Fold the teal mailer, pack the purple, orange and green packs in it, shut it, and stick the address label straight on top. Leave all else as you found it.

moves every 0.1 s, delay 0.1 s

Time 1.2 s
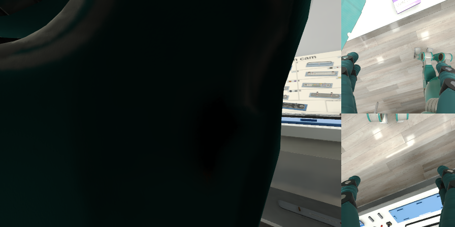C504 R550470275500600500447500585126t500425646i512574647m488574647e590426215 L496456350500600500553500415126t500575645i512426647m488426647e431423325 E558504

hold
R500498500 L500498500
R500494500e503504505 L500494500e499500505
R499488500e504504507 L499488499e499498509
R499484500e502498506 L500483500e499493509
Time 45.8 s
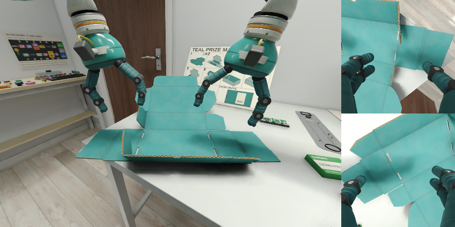C527 R533531314475597502415477547112t500435645i512564647m488563647e607471272 L470528322518598499402518498081t500550645i512452646m488452647e401478272 E497527

R519503486488522515500 L549505502501502511500t500501500m500498500
R515507488487521515500 L546510502500500510500
R511510490486520516500e519506478 L539516501500500508500
R509513491484520516500 L524527500
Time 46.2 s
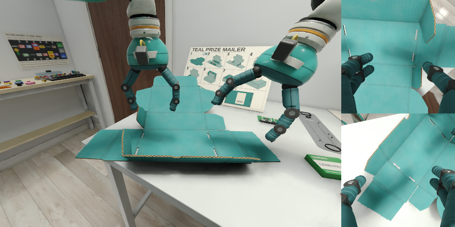C527 R540532308454589498441472576112t500435645i512564647m488563647e619473260 L490531322503600500400503502084t500551646i512450646m488450647e423476281 E497527

R508513492484520515500 L510536500500500502500
R506514492484519515500 L502542500
R506514492485519516500 L501541500e503518497
R507514492485519516500 L500533499e501514497
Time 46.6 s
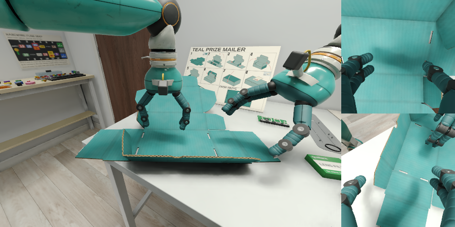C527 R543538304431572496477483596112t500435645i512564647m488563647e627478249 L494548323499600500400499502084t500551646i512450646m488450647e433484281 E497527

R507513491485518515500 L500522499e501511497
R505510493488515512500 L500514500e501507497
R503508495492510508500 L499512500
R502505498496505504500 L499511500
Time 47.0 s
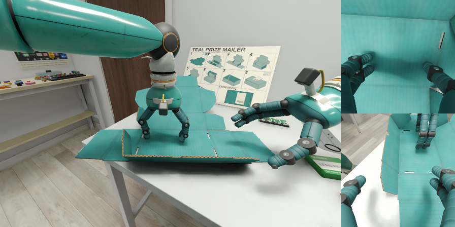C527 R545541302419559501500497600112t500435645i512564647m488563647e630482243 L494555323500600500400500502084t500551646i512450646m488450647e434487280 E497527

L500512500
L500512500
L499514500
L499514499m500498501
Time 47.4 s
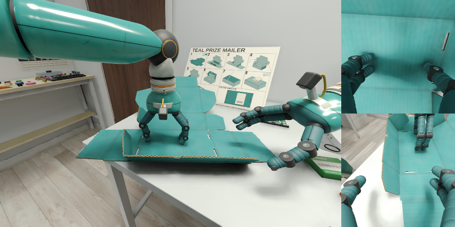C527 R545542301418557502502499600112t500435645i512564647m488563647e631484242 L494557323501600500400501503083t500551645i512451646m488452646e434489280 E497527

hold
Li500498501m500497501
Lm500496501
Li500497501
hold
R500498503 Li500497502m500495502
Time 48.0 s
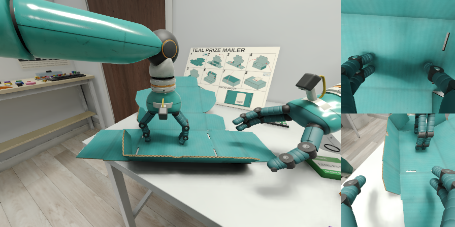C527 R545543301418557502502500600112t500435645i512564647m488563647e631484242 L495557323501600500400501503083t500551645i512451646m488452646e434489280 E497527

hold
Li500496502
Li500496501m500494501
Lt500500501
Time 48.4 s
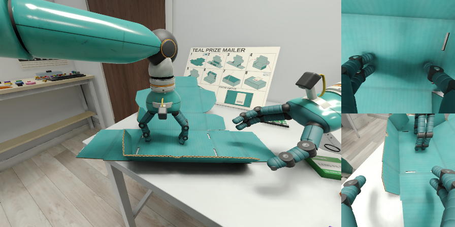C527 R545542302418557502502500600112t500435645i512564647m488563647e631484242 L495557323502600500400502503083t500551645i512451647m488452647e433489280 E497527

Lm500493500
R500503504
R500510508 Li500495500
R499518513 Lm500493500
R498526518 Lm500492500
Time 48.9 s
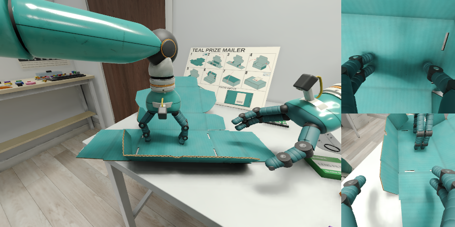C527 R545544303418557502502499600112t500435645i512564647m488563647e630485243 L494557323502600500400502503083t500551646i512451647m488451647e433489280 E497527

R498524523
R498511528
R494499531 Li500495500
R487494530e483500523 Lt500501500m500492500
